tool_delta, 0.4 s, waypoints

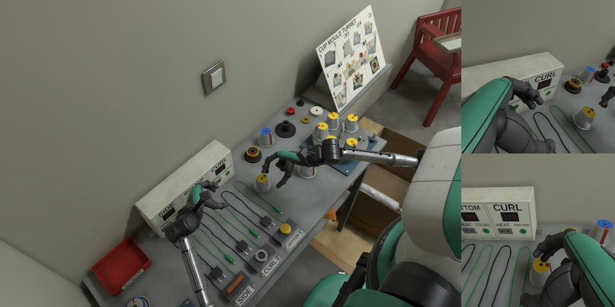R 56 884 594, -53 78 -33, -53 0 85, 57, tips 15 11 125, 24 83 126, 6 83 125, -10 41 66, -22 39 59. L -118 837 502, 61 71 35, 50 0 -87, 54, tips 15 -12 125, 24 -81 126, 7 -81 125, -10 -40 66, -22 -39 59. Base. Camera 1000, -8 78 62, 100 10 0

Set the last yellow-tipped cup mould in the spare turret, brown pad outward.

R469546518524502471501t500500500i500500500m500500500r500500500l500500500 L500500500500500500500t500501500i500500500r500500500l500500499 B500500500
